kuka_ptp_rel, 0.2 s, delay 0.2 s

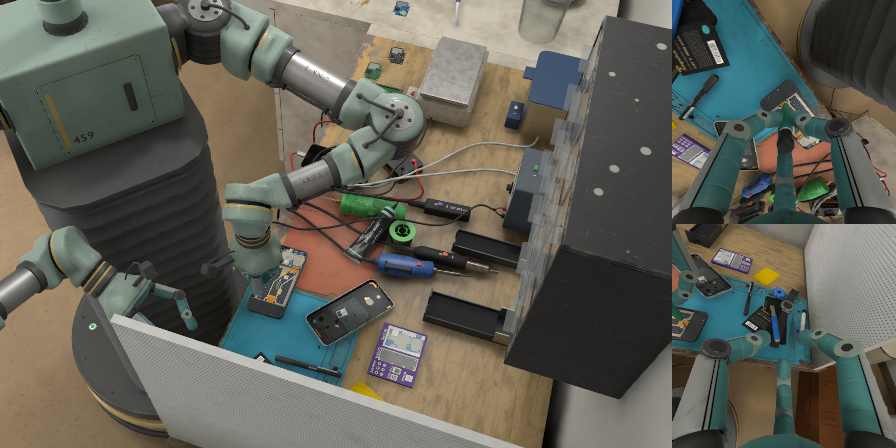R joints 78 31 -126 142 15 -94 -131, 411 -30 141, 71 50 -50, 49 -86 -15, 36, tips 0 -26 146, 23 13 147, -22 12 146. L joints 76 39 -96 131 105 -104 160, 350 145 98, 0 0 -100, -83 -56 0, 7, tips 0 14 146, 10 -5 147, -8 -3 146. Torso joints 376. Base. Camera 1015 -79 1259, -50 29 -82, 48 87 1

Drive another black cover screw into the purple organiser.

R: PTP_REL {A1 -0.09, A2 -0.02, A3 -0.06, A4 -0.11, A5 -0.14, A6 0.05, A7 0.01}
R: GRIP(35.7)
L: PTP_REL {A1 -1.94, A2 -0.21, A3 2.19, A4 0.04, A5 0.67, A6 -2.44, A7 -23.47}
L: GRIP(19.8)
L: SET_thumb({thumb_x 0.0, thumb_y -1.9, thumb_z -2.8})
L: SET_index({index_x -1.8, index_y 1.0, index_z -1.8})
L: SET_middle({middle_x 1.6, middle_y 0.1, middle_z -1.6})
SET_torso({t1 0.8})
